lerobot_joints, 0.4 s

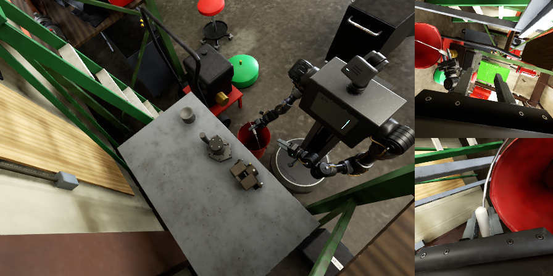R joints -33 5 6 85 11 0 -73, 274 -410 744, 76 -30 -57, -53 21 -82, 19. L joints -2 2 -27 118 -62 -27 -67, 307 -118 1059, 14 -96 -25, 4 -25 97, 45. Torso joints 921. Camera 792 135 2392, -11 -40 -91, -77 61 -18
{"right_j1.pos": -32.7, "right_j2.pos": 4.9, "right_j3.pos": 6.1, "right_j4.pos": 84.6, "right_j5.pos": 10.9, "right_j6.pos": -0.3, "right_j7.pos": -72.7, "right_grip.pos": 17, "left_j1.pos": -2.3, "left_j2.pos": 2.5, "left_j3.pos": -27.5, "left_j4.pos": 118.4, "left_j5.pos": -62.2, "left_j6.pos": -27.3, "left_j7.pos": -66.6, "left_grip.pos": 41, "t1.pos": 921.3}

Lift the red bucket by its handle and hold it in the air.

{"right_j1.pos": -33.1, "right_j2.pos": 5.5, "right_j3.pos": 5.9, "right_j4.pos": 85.4, "right_j5.pos": 10.3, "right_j6.pos": -0.5, "right_j7.pos": -72.7, "right_grip.pos": 0, "left_j1.pos": -2.2, "left_j2.pos": 2.5, "left_j3.pos": -27.5, "left_j4.pos": 118.5, "left_j5.pos": -62.3, "left_j6.pos": -27.3, "left_j7.pos": -66.4, "left_grip.pos": 41, "t1.pos": 921.3}
